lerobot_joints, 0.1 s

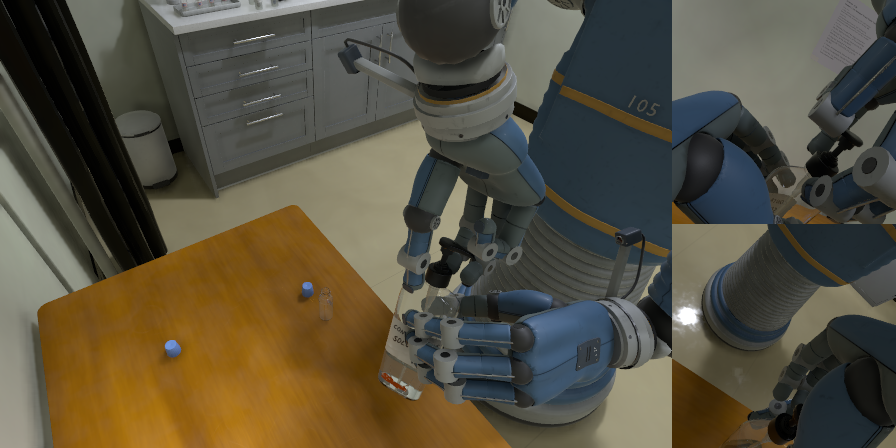R joints 125 -19 14 51 -165 83 18, 725 65 279, 35 18 -92, -94 6 -34, 66, tips 27 29 198, 42 120 200, 11 121 199, -19 65 106. L joints 115 -9 -5 113 -20 89 67, 751 85 211, 48 -81 -34, -86 -34 -39, 39, tips 27 -40 198, 37 -106 199, 7 -105 199, -22 -102 194. Torso joints 238. Camera 1026 271 679, -40 -61 -69, -84 55 0
{"right_j1.pos": 124.7, "right_j2.pos": -19.4, "right_j3.pos": 14.0, "right_j4.pos": 50.9, "right_j5.pos": -164.7, "right_j6.pos": 82.9, "right_j7.pos": 18.2, "right_grip.pos": 43, "right_thumb_x.pos": 26.7, "right_thumb_y.pos": 28.5, "right_thumb_z.pos": 198.0, "right_index_x.pos": 41.9, "right_index_y.pos": 120.5, "right_index_z.pos": 199.5, "right_middle_x.pos": 11.2, "right_middle_y.pos": 121.2, "right_middle_z.pos": 199.4, "right_ring_x.pos": -18.7, "right_ring_y.pos": 64.5, "right_ring_z.pos": 106.1, "left_j1.pos": 115.4, "left_j2.pos": -9.3, "left_j3.pos": -4.6, "left_j4.pos": 112.8, "left_j5.pos": -19.8, "left_j6.pos": 88.5, "left_j7.pos": 67.1, "left_grip.pos": 25, "left_thumb_x.pos": 26.7, "left_thumb_y.pos": -40.2, "left_thumb_z.pos": 197.8, "left_index_x.pos": 37.0, "left_index_y.pos": -105.5, "left_index_z.pos": 199.2, "left_middle_x.pos": 7.4, "left_middle_y.pos": -104.7, "left_middle_z.pos": 199.3, "left_ring_x.pos": -21.9, "left_ring_y.pos": -102.4, "left_ring_z.pos": 194.2, "t1.pos": 238.3}

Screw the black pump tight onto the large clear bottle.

{"right_j1.pos": 124.7, "right_j2.pos": -19.4, "right_j3.pos": 14.0, "right_j4.pos": 50.9, "right_j5.pos": -164.7, "right_j6.pos": 82.9, "right_j7.pos": 18.2, "right_grip.pos": 43, "right_thumb_x.pos": 26.7, "right_thumb_y.pos": 28.7, "right_thumb_z.pos": 198.0, "right_index_x.pos": 41.9, "right_index_y.pos": 120.5, "right_index_z.pos": 199.5, "right_middle_x.pos": 11.1, "right_middle_y.pos": 121.3, "right_middle_z.pos": 199.3, "right_ring_x.pos": -18.7, "right_ring_y.pos": 64.5, "right_ring_z.pos": 106.2, "left_j1.pos": 115.3, "left_j2.pos": -9.3, "left_j3.pos": -4.6, "left_j4.pos": 112.7, "left_j5.pos": -19.7, "left_j6.pos": 88.6, "left_j7.pos": 67.0, "left_grip.pos": 16, "left_thumb_x.pos": 27.1, "left_thumb_y.pos": -64.2, "left_thumb_z.pos": 191.9, "left_index_x.pos": 36.9, "left_index_y.pos": -91.8, "left_index_z.pos": 195.4, "left_middle_x.pos": 7.0, "left_middle_y.pos": -98.5, "left_middle_z.pos": 197.0, "left_ring_x.pos": -21.7, "left_ring_y.pos": -98.8, "left_ring_z.pos": 193.2, "t1.pos": 238.4}
